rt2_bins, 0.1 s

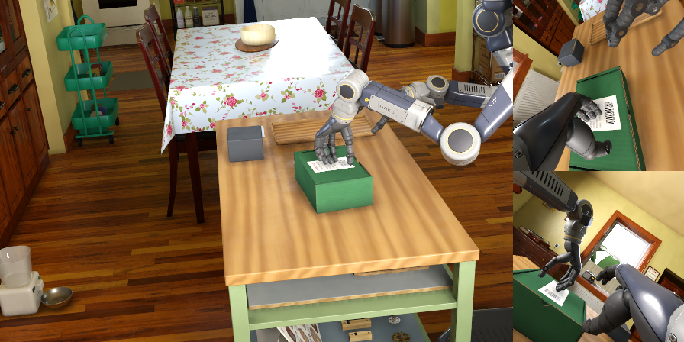R 479 -80 171, 74 22 -64, 61 20 77, 78, tips 15 0 124, 24 93 126, 6 93 125, -10 40 66, -21 39 60. L 567 49 109, -12 17 -98, -56 80 21, 51, tips 15 -14 125, 21 -80 126, 4 -80 125, -13 -81 121, -28 -83 109. Base. Camera 778 1797 866, 1 -91 -40, -100 2 -7

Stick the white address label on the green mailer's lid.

0 129 116 132 124 141 139 48 128 128 128 128 128 128 128 128 128 128 128 128 128 128 128 119 127 127 128 128 128 118 128 128 128 128 128 128 128 128 128 128 128 128 128 128 128 128 128 128
